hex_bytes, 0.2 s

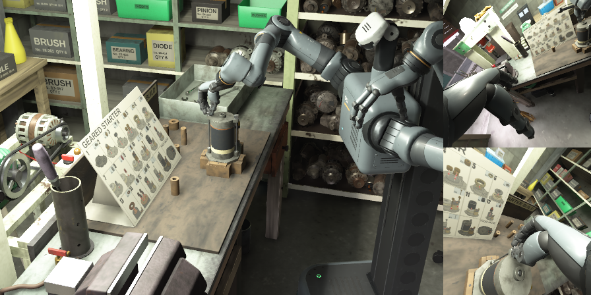R -48 824 1694, -3 100 4, -66 -5 75, 4, tips 15 37 122, 24 56 123, 6 58 125, -14 43 56. L 370 599 1197, 0 100 -1, 100 0 8, 96, tips 17 13 122, 29 -106 123, 6 -107 125, -18 -107 121. Base. Camera 1848, 0 49 87, 100 1 0

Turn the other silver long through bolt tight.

7FE7FD7FA80A800809FFF8007E181380080080080081980D800800800800800800800800800000800800800800800800800800800800800800800800800
